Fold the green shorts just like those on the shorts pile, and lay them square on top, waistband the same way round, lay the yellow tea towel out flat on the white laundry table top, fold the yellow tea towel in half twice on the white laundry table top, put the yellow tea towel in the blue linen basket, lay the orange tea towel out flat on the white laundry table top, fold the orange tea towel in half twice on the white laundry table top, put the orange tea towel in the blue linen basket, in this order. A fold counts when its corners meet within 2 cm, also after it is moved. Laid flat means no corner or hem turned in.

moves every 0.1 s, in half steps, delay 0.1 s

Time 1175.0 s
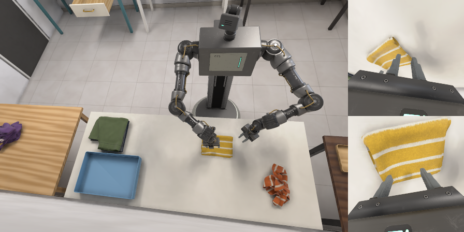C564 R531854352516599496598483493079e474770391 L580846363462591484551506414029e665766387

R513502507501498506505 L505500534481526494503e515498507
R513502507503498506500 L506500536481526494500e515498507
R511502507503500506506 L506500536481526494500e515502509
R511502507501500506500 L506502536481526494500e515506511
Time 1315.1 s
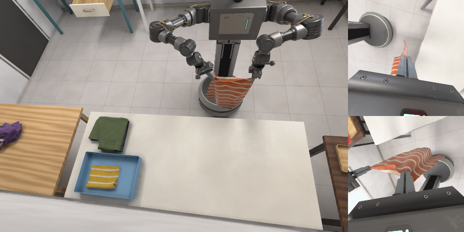C564 R534780453557582493419558509002e447717500 L598784445500600500489500401002e655701464

hold
hold
hold
hold
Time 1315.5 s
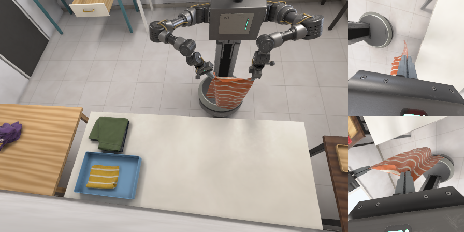C564 R534780453557582493419558508002e447717500 L598784445500600500489500401002e655701464

hold
hold
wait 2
R501510506502500502500 L501510506
R501522512502500504500 L501522512502500500500e498502498
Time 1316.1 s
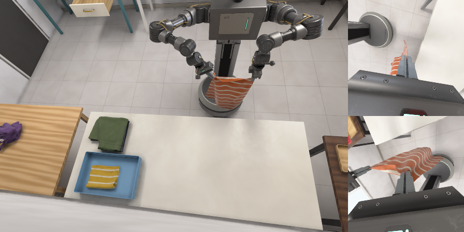C564 R534780453557582493419558509002e447717500 L598785445500600500489500401002e655701464

R502538518501500506500 L504536518504502500500e496502498
R502546522501500508500 L504544520504502500500e497512494
R500552524501500508500 L504550524506500499500e501526488
R500552524501500508500 L504548524
